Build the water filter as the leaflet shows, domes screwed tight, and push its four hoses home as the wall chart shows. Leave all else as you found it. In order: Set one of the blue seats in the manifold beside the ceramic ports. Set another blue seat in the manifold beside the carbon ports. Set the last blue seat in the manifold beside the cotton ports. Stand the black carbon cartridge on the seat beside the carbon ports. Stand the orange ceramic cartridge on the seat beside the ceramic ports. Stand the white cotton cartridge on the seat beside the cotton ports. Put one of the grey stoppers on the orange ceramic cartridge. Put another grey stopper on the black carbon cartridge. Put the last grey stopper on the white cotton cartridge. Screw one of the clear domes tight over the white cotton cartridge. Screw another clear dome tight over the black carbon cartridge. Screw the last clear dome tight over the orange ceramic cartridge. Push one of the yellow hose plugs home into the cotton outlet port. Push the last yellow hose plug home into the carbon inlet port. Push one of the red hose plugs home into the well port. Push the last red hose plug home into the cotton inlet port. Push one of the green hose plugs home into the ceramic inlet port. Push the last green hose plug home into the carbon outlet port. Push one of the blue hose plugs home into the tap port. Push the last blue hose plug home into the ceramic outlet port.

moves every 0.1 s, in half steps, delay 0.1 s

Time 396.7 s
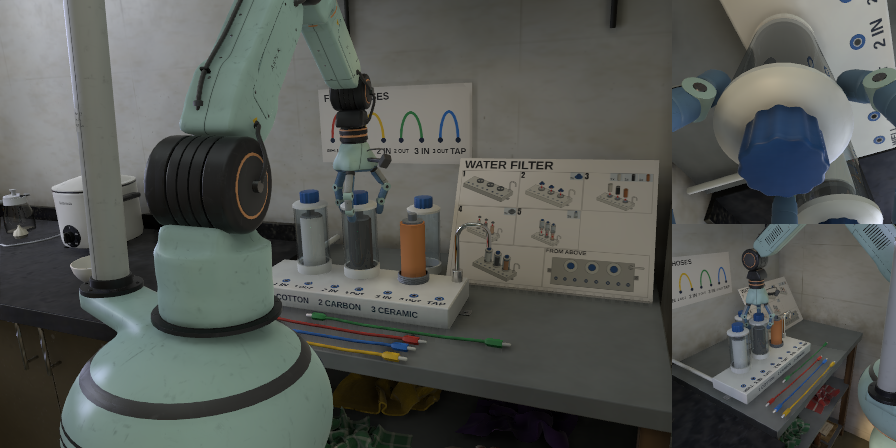C516 R509582551500600499400500501072t500455646i539523646m463522646e484470484

R498500498500606500500
R498500498500608502500
R498500498500606502500
R496500497500608502500
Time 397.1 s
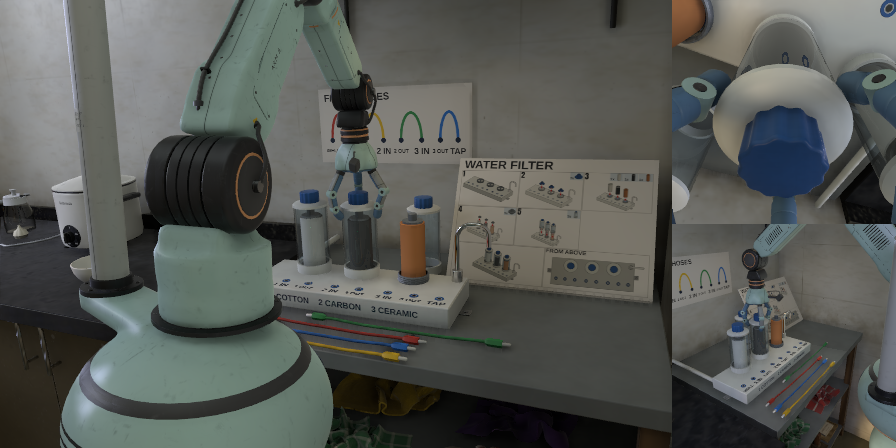C516 R509582551500600499423501564072t500455646i538523646m463522646e484470484

R496500497502608502500i465477484
R496500499502606502500
R496500499500606502500
R496500499500606502500
